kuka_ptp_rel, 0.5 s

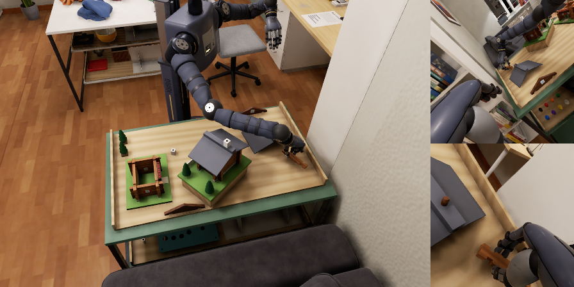R joints 61 33 -42 45 82 -71 -69, 689 -323 54, 10 -7 -99, 46 89 -2, 18, tips 15 30 124, 24 63 126, 7 64 125, -10 40 62, -21 39 56. L joints 30 66 -6 135 99 -71 -6, 389 190 274, 13 -22 -97, -48 84 -26, 96, tips 15 12 123, 21 -106 124, 4 -106 125, -13 -107 122, -28 -104 102. Torso joints 614. Base. Camera 761 -1305 1144, -28 61 -74, 91 42 -1

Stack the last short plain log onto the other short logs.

R: PTP_REL {A1 -3.54, A2 15.69, A3 -4.12, A4 35.13, A5 -0.46, A6 -8.81, A7 -3.25}
R: GRIP(3.6)
R: SET_ring({ring_x 0.1, ring_y 0.9, ring_z -3.9})
R: SET_little({little_x 0.3, little_y 0.8, little_z -3.0})
L: PTP_REL {A1 0.10, A2 -0.07, A3 -0.12, A4 -0.14, A5 -0.01, A6 -0.05, A7 -0.07}
